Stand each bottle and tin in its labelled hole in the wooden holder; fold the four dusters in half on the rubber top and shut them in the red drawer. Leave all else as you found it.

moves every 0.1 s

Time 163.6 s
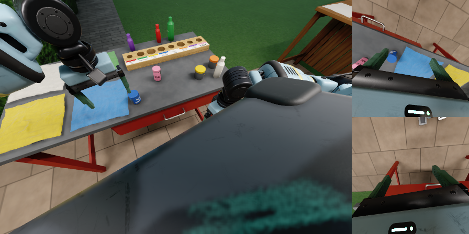C561 R545618313501600501415501448110e621567305 L447579309500600500415499447110e398533250 E469561

hold
R501498501 L497500496
R502495501500500500497 L492500490
R504491502 L486500483
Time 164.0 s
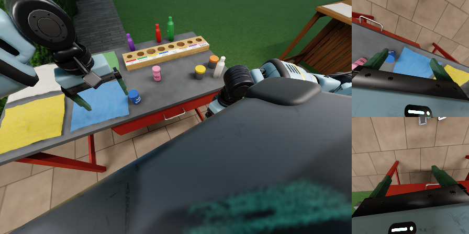C561 R545616313500600501415501448107e622566305 L445579306500600500415499447110e396533248 E469561

R505488504 L481500476
R506486505 L477500471
R507484506500500500495 L473501467
R508483506 L472501465e473500462
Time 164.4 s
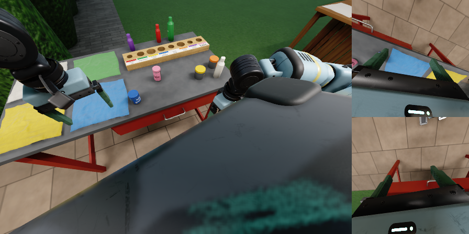C561 R548610316500600501415501448102e624558306 L434579293500600500415500447110e386535236 E469561

R508483505 L472500464
R508483505 L472500465
R508482506499500500495 L471501464
R508482506 L472500465
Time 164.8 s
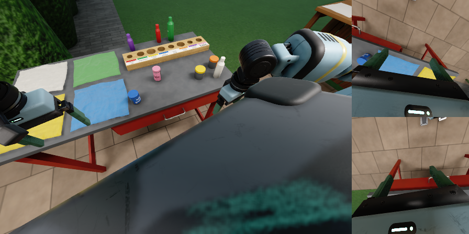C561 R551603318500600500415500448097e627545305 L423579279500600500415500447110e376536218 E469561

R508483506 L472500465
R508483505 L472501465
R509483506500500500495 L472501465e491499452
R509483506 L472500465
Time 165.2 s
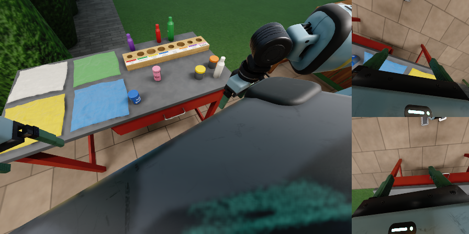C561 R555595320500600500415500447092e629529302 L411580263500600500415500447110e371536198 E469561

R508483506 L472500465
R507484505 L474501467
R506486505 L478500472
R505490504 L483500479
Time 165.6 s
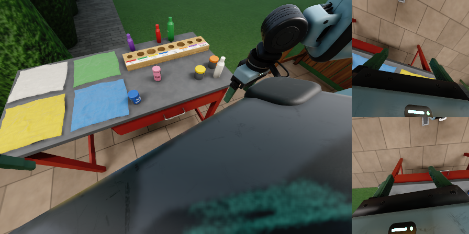C561 R558588323500600500415500447092e630520298 L400580249500600500415500447110e371537178 E469561

R504493503500500500497 L488500486
R503496502 L493500492
L497500497
R500500500
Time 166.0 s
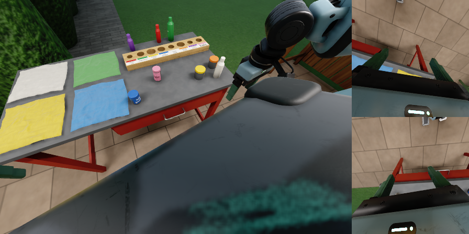C561 R559586323500600500415500447089e630517296 L396580245500600500415500447110e372538173 E469561

hold
L500500500
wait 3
B503500499
B511501497
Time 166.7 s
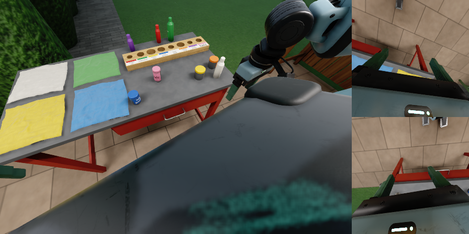C561 R559586323500600500415500447089e630517296 L396580245500600500415500447110e372538173 E469561

B522502495
L498501503500501500500 B532503493
B541503490
L499501501500500500500 B550504488
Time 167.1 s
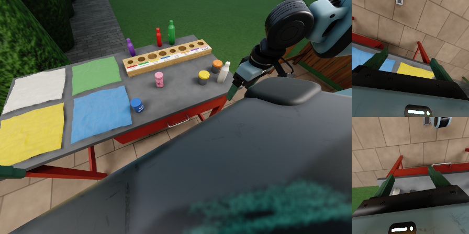C561 R559586324500600501415500447089e631517295 L396580245500600500415500448110e373538170 E469561

B556504487
B560504486
B564505485
L500500501 B565505484
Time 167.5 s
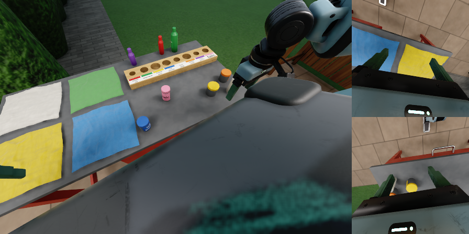C561 R559586323500600500415500447089e632517294 L396580245500600500415500448110e374538169 E469561

B564505484
B562504485
B558504487
B553504488
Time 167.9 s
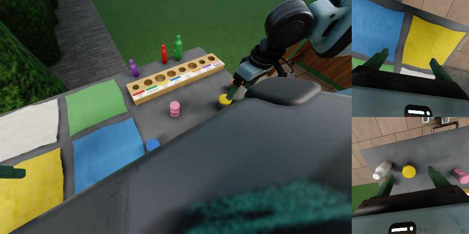C561 R559586323500600500415500447089e632517294 L396580245500600500415500448110e374538169 E469561

B545504489
B536503491
B526502493
B516501496
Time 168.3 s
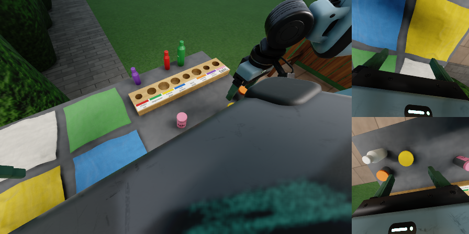C561 R559586323500600500415500447089e631517295 L396580245500600500415500448110e372538172 E469561

hold
hold
hold
hold
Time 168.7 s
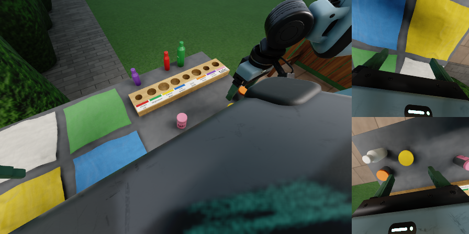C561 R559586323500600500415500447089e630518296 L396580245500600500415500448110e372538173 E469561

hold
hold
hold
R501501499
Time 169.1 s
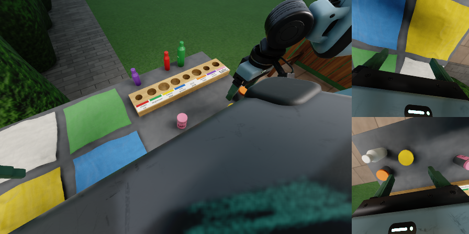C561 R559586323500600500415500447089e630517296 L396580245500600500415500448110e372538173 E469561

R503506498
R505512497500500500497
R507520496
R509526494500501500500
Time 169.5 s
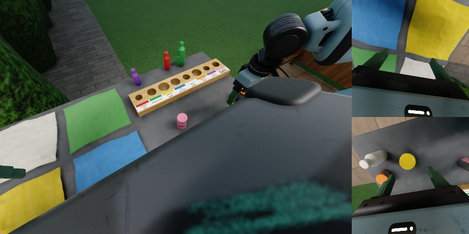C561 R561592322500600500415500447086e630516295 L396580245500600500415500448110e372538173 E469561

R508532495
R506535496
R503533498
R501527499
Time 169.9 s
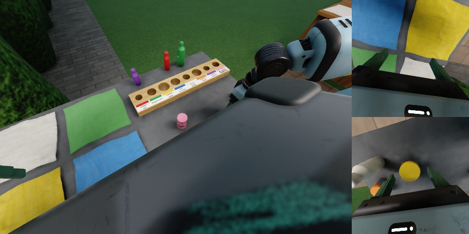C561 R564606321500600500415500448086e630519297 L396580245500600500415500448110e372538172 E469561

R500520500
R500513500
R500507500
hold
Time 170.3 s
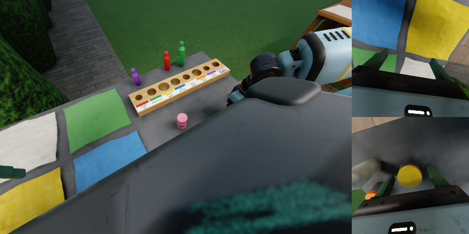C561 R564613321500600500415500448086e630524299 L396580245500600500415500448110e372538172 E469561

R500500500
R500500500500500500493
hold
R500500500500500500493
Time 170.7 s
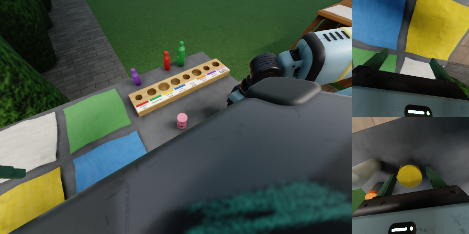C561 R564613321500600500415500448076e630524299 L396580245500600500415500448110e372538172 E469561

R500500500500500500493
R500500500500500500493
R500500500500500500493
R500500500500500500493
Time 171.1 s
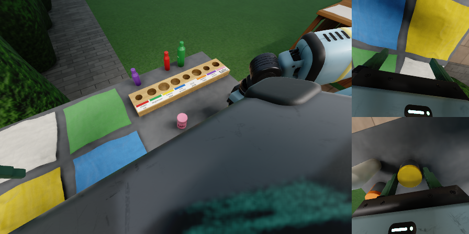C561 R564613321500600500415500448065e630524299 L396580245500600500415500448110e372538173 E469561

R500500500500500500493
R500500500500500500493
R500500500500500500493
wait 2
R500500499500500500493
hold
